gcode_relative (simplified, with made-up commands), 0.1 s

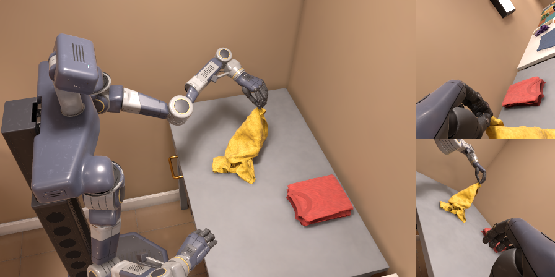R 328 -331 1003, 33 33 -88, 62 63 47, 59, tips 15 10 124, 21 84 126, 4 84 125, -13 84 121, -28 87 110. L 688 186 1067, 28 -41 -87, -50 71 -50, 0, tips 15 -52 119, 20 -57 125, 3 -57 125, -13 -52 122, -27 -55 109. Base. Camera 203 -959 2180, 16 67 -73, 97 -24 0

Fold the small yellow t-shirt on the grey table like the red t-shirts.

T1 G91 G1 X0.0 Y0.0 Z0.0 A0.0 B0.0 C0.0 S59.4
T2 G91 G1 X8.0 Y6.8 Z-9.6 A0.6 B0.3 C-0.1 S0.0
